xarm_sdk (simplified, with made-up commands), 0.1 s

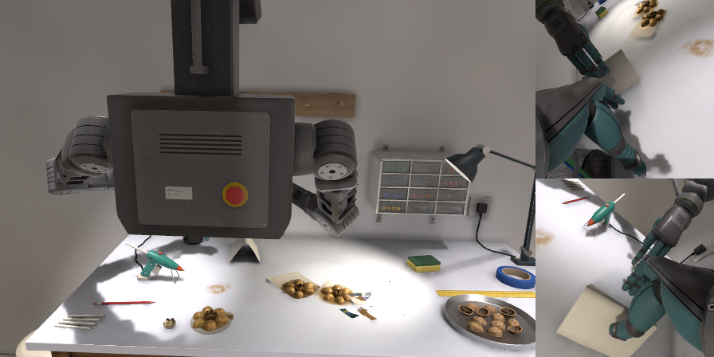R 546 -15 839, 1 0 -100, -11 99 0, 59, tips 15 10 124, 21 85 126, 4 84 125, -12 85 122. L 529 176 834, -1 14 -99, -10 99 14, 96, tips 15 11 123, 21 -104 125, 4 -105 125, -12 -105 122. Base. Camera -762 -145 1395, 97 4 -25, 4 -100 2
right.set_servo_cartesian([545.8, -14.9, 838.6, -179.9, 0.4, -173.9])
right.set_gripper_position(521)
right.move_thumb(15.2, 10.4, 124.2)
right.move_index(20.6, 84.8, 125.6)
right.move_middle(4.4, 83.7, 125.2)
right.move_ring(-12.4, 84.6, 121.7)
left.set_servo_cartesian([529.0, 176.4, 834.0, 172.1, 0.0, -174.5])
left.set_gripper_position(850)
left.move_thumb(14.9, 10.7, 123.5)
left.move_index(21.0, -104.2, 124.7)
left.move_middle(4.4, -104.8, 125.4)
left.move_ring(-12.2, -104.8, 121.6)
base.move(0.0, 0.0, 0.0)

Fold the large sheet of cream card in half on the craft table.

right.set_servo_cartesian([546.3, -13.0, 808.6, -179.9, 0.6, -174.0])
right.set_gripper_position(493)
right.move_thumb(15.3, 15.4, 124.2)
right.move_index(20.6, 83.8, 125.6)
right.move_middle(4.4, 81.7, 125.2)
right.move_ring(-12.4, 84.3, 121.7)
left.set_servo_cartesian([529.2, 176.0, 833.9, 172.2, 0.0, -174.4])
left.set_gripper_position(849)
left.move_thumb(15.1, 10.1, 123.9)
left.move_index(21.0, -104.2, 124.9)
left.move_middle(4.3, -104.8, 125.5)
left.move_ring(-12.3, -104.5, 121.5)
